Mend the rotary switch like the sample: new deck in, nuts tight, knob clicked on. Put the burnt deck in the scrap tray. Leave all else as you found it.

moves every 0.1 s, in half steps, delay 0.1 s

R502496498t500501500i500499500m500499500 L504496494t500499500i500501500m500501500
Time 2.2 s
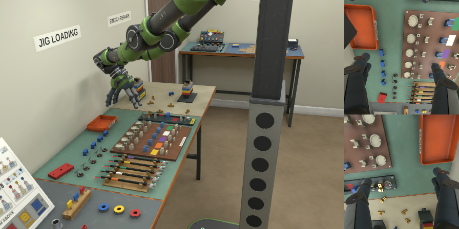C525 R437660631500600500405500531126t500425646i512574647m488574647e497574611 L436650597500600500595500469126t500575645i512426647m488426647e473559543

R502498508498496504500t500509500i500491500m500491500 Lt500491500i500509500m500509500
R503498524494492512500t500512500i500488500m500488500 Lt500488500i500512500m500512500
R509498554491482524500t500511500i500489500m500489500 Lt500489500i500511500m500511500
R516494588487470538500t500510499i500490499m500490499 Lt500489500i500511500m500511500
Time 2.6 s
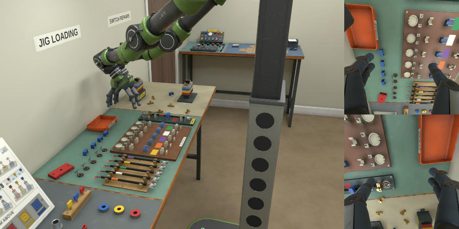C525 R436661633497600498404498529112t500434646i512564647m488564647e498575611 L436650597500600500595500468113t500566646i512436647m488436647e473559543

R533488613487460548500t500511500i500489500m500489500 L506498502504506502500t500489500i500511500m500511500
R551480625489452550500t500511500i500490500m500490500 L506498512510514504500t500489500i500511500m500511500
R571472622495448548500t500507501i500495501m500495501 L511500532520532509500t500489500i500511500m500511500
R585466614503446544500t500524499i500482500m500482500 L515500550532552515500t500489500i500511500m500511500
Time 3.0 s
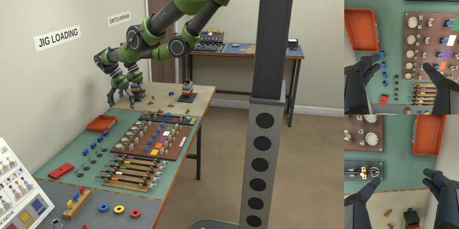C525 R441659651474596488404475509089t500447646i512552647m488552647e511583616 L436650598499600503594502465088t500553646i512448647m488448647e473560543

R599460601509446536500t500505500i500496500m500496500 L524496565541570519500t500489500i500511500m500511500
R608458589513448530500t500522497i500482499m500482499 L532492569543582521500t500489500i500511500m500511500
R616456577517450524500t500490499i500507499m500507499 L540486569541588521500t500499500i500501500m500501500
R622458569518452518500 L550484565539592521500t500486498i500511499m500511499
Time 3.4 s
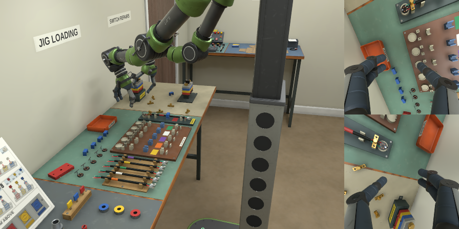C525 R456653667459589481413456480060t500463645i512540647m488540647e527591618 L439650609495597525573521435064t500541646i512460647m488460647e480568541

R626458559520454513500 L558480556537594521500t500496500i500504500m500504500
R629458551522456507500t500493500i500505500m500505500 L565476546533594521500t500485497i500512498m500512498
R631458541524456503500 L571472534529596523500t500469490i500525494m500525494
R635456532524458497500 L575470522525596523500t500502500i500499500m500499500
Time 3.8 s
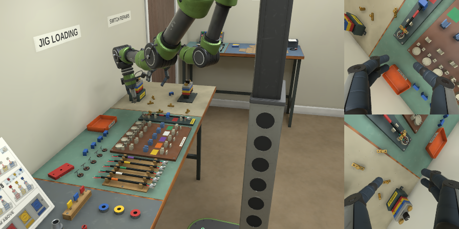C525 R476646677457588480425453454082t500450645i512549647m488549647e540596614 L448646619502590544529542414046t500531644i512468646m488468646e489575539

R637456524524460493500 L576468510521596525500
R637456520524462491500 L578468500515596526500i500486503m500486503
R636456514524464487500 L578466488511598528500
R636454510524466485500 L577466478507598528500
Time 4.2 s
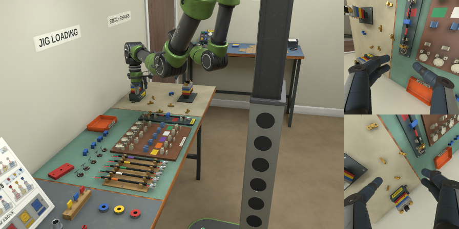C525 R498639682464592483436462433083t500449645i512550647m488550647e549599608 L460641622516586549476552418050t500534645i512467646m488467646e497583534

R636454504522468481500 L575464464503598530500
R636452498521470479500 L571464452499596532500
R636450492521472475500 L564462442495596534500
R634448488519474473500 L558460432491594536500
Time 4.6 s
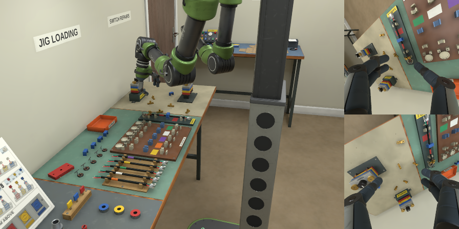C525 R520632683475596489447477419083t500449645i512550647m488550647e556601600 L472636616525588539430545445053t500535645i512465647m488465647e506589527

R632446483519476471500 L550456425485592538500
R628446481517476470500 L542452417481592541500
R609450479513480472500 L532446409477588543500
R584460482509486478500 L521442403475584545500
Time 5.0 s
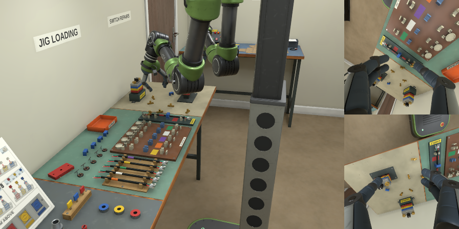C525 R541624681491600497456493410083t500449645i512550647m488550647e560601592 L480629604521596519404523486053t500535645i512465647m488465647e513594518

R554474487506492486500 L514446414477572541500
R528486491504496492500 L506454430481554533500
L503470454485534522500
L501482474
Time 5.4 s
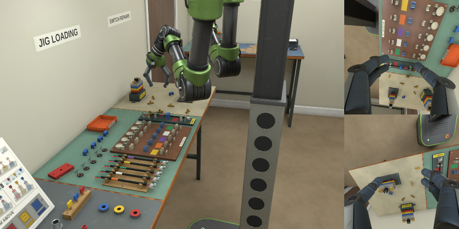C525 R550620680500600500461500408083t500449645i512550647m488550647e561601588 L482621591503600503403503522053t500535645i512465647m488465647e519598509

hold
hold
hold
hold
hold
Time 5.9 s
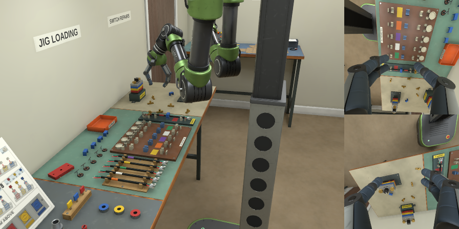C525 R550620680500600500461500408083t500449645i512550647m488550647e561601587 L481620589500600500404500527053t500535645i512465647m488465647e520598508

hold
R502496496 L504498496
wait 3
R504498496 L502500496
R502506496e500508500 L502508496e500508498
R502520496e500522500 L502520496e500522498
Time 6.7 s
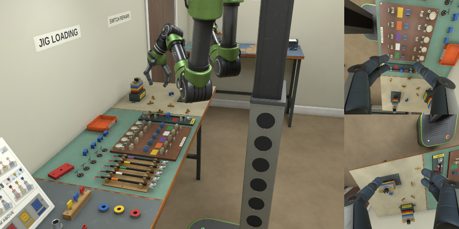C525 R550620679500600500461500408083t500449645i512550647m488550647e561601587 L482620588500600500404500527053t500535645i512465647m488465647e520598507

R502538496e500538500 L502538498e500540498
R502556496e500550498 L502554498e500550498
R502566498e502556496 L500566498e502556496
R502564498e500556496 L500564498e500558496
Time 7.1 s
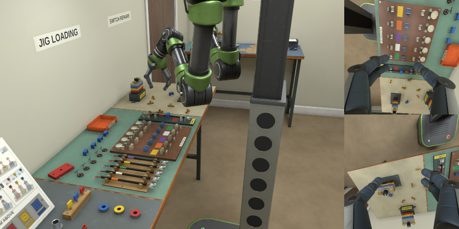C525 R550625679500600500461500408083t500449645i512550647m488550647e561606587 L482625588500600500404500527053t500535645i512465647m488465647e520603507

R502556498e500556500 L502558496e500556498
R502554496e500556500 L502556496e500556498
R502554496e500556500 L502556496e500556498
R500554496e500556500 L502556498e500556500
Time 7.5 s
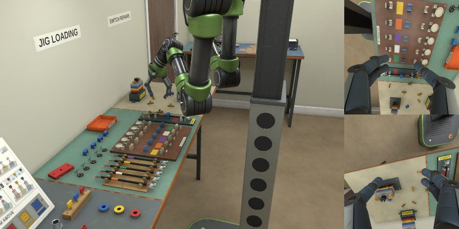C525 R550635679500600500460500408083t500449645i512550647m488550647e561615586 L482635588500600500404500527053t500535645i512465647m488465647e520612507

R500552498e500556502 L502554498e500556500
R500550498e500556504 L502550498e500556500
R502542498e498556506 L502542496e498556504
R502528498e498544506 L500528496e498542504
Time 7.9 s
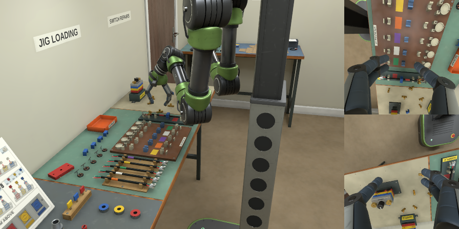C525 R550644679500600500461500408083t500449645i512550647m488550647e561624586 L482644588500600500404500527053t500535645i512465647m488465647e520621507

hold
hold
L502500498
hold
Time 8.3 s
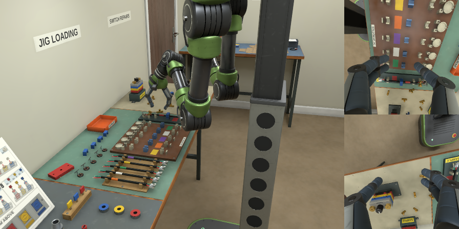C525 R550648679500600500461500408083t500449645i512550647m488550647e561629587 L482648588500600500404500527053t500535645i512465647m488465647e520627507

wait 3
B500496500
B500490500
B501483500
B501477500
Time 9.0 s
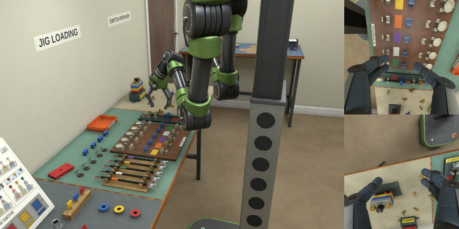C525 R550647680500600500461500408083t500449645i512550647m488550647e561629589 L482648589500600500404500527053t500535645i512465647m488465647e520627509

B502470500
B502464500
B502458500
B502453500
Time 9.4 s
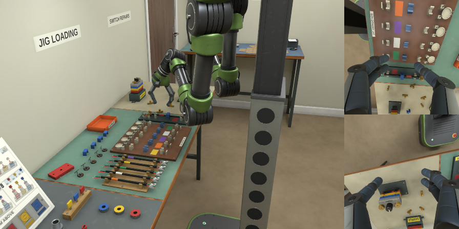C525 R553647692500600500461500408083t500449645i512550647m488550647e564629600 L485648601500600500404500527053t500535645i512465647m488465647e523627520

B503448500
B503445500
B503441500
B503438500
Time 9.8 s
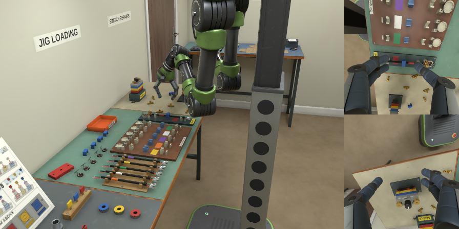C525 R559648712500600500461500408083t500449645i512550647m488550647e570629620 L491648621500600500404500527053t500535645i512465647m488465647e529627540

B503435500
B503434500
B503432500
B503432500
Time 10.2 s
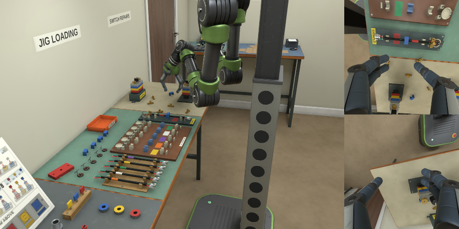C525 R566648738500600500461500408083t500449645i512550647m488550647e577629646 L498648647500600500404500527053t500535645i512465647m488465647e536627566

B503432500
B504434500
B504436501
B503438501
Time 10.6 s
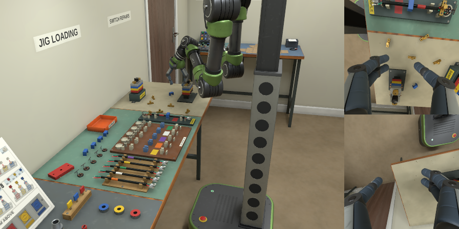C525 R574648765500600500461500408083t500449645i512550647m488550647e584629673 L506648674500600500404500527053t500535645i512465647m488465647e543627593

B502441500
B502445500
B503449500
B503454500
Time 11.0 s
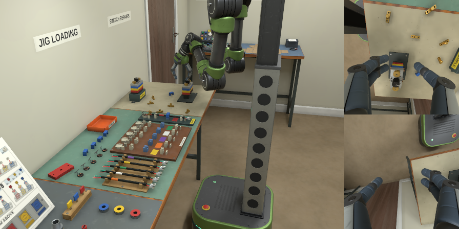C525 R580648789500600500461500408083t500449645i512550647m488550647e591629697 L512648698500600500404500527053t500535645i512465647m488465647e550627617

B502459500
B501465500
B501471500
B501477500
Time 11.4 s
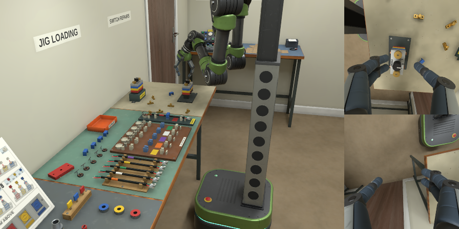C525 R585648806500600500461500408083t500449645i512550647m488550647e596629714 L517648715500600500404500527053t500535645i512465647m488465647e555627634

B501484500
B501491500
hold
hold
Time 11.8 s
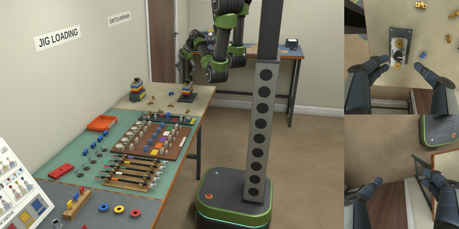C525 R587648813500600500461500408083t500449645i512550647m488550647e598629721 L519648722500600500404500527053t500535645i512465647m488465647e557627641

hold
hold
hold
hold
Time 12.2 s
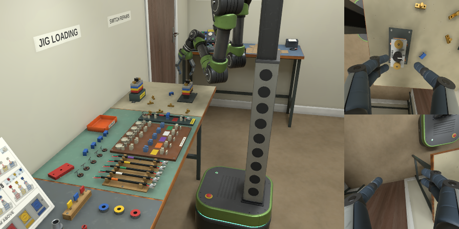C525 R586648813500600500461500408083t500449645i512550647m488550647e597629721 L518648721500600500404500527053t500535645i512465647m488465647e556627641

hold
hold
hold
hold
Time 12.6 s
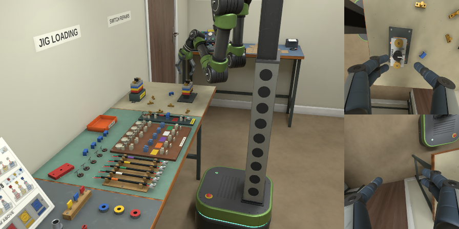C525 R587648813500600500461500408083t500449645i512550647m488550647e597629721 L518648722500600500404500527053t500535645i512465647m488465647e556627641

hold
hold
hold
hold
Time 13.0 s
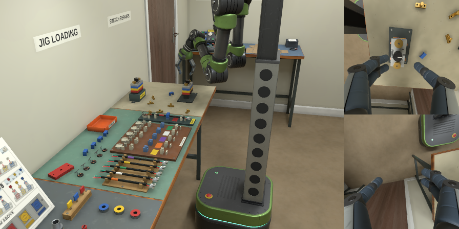C525 R587648813500600500461500408083t500449645i512550647m488550647e597629721 L518648722500600500404500527053t500535645i512465647m488465647e556627641

L506510498t500495500i500505500m500505500
L510524498
L514546500i500505500m500505500
L516562500500502500500t500496500i500505500m500505500
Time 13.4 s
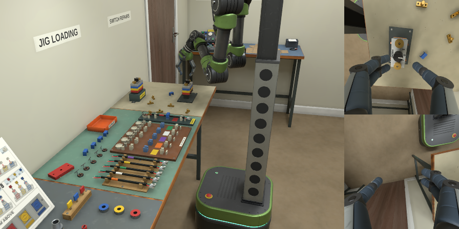C525 R587648813500600500461500408083t500449645i512550647m488550647e597629721 L519650722500600500404500527046t500532645i512469647m488469647e557627640

L512564498t500496500i500505500m500505500
L508552498t500496500i500505500m500505500
L504534498t500496500i500505500m500505500
L502522496t500496500i500505500m500505500
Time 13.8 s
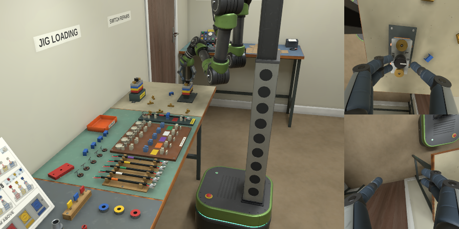C525 R587648813500600500461500408083t500449645i512550647m488550647e597629721 L521659722500600499404500527036t500527645i512474647m488474647e558627637

Lt500496500i500505500m500505500
Lt500496500i500505500m500505500
Lt500496500i500505500m500505500
Lt500496500i500505500m500505500
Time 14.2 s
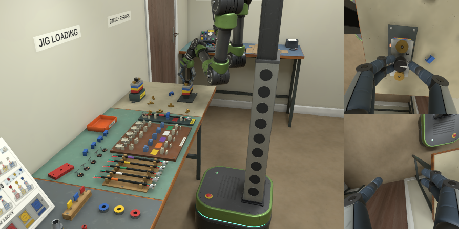C525 R587648813500600500461500408083t500449645i512550647m488550647e597629721 L521661722500600500404500527026t500523645i512479647m488480647e558628636

Lt500496501i500501500m500501500
Lt500496501
L500500498t500493498i500507498m500507498
Lt500477488i500521491m500521491
Lt500464476i500533483m500533483
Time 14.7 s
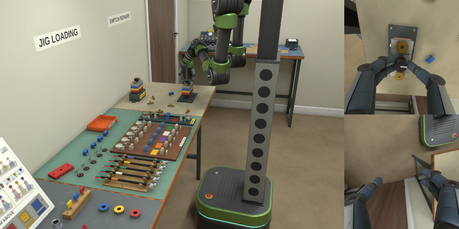C525 R587648813500600500461500408083t500449645i512550647m488550647e597629721 L521661722500600500404500527021t500519646i512480647m488480647e558628636

Lt500461472i500536480m500536480
R502498498 Lt500462474i500535481m500535481
Lt500463475
hold
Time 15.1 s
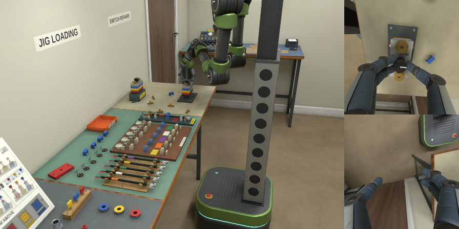C525 R586648813500600500461500408083t500449645i512550647m488550647e597629721 L521662722500600499404500528016t500516644i512482646m488483646e558628636

Lm500534482
L502488498
L502480498
L502470498
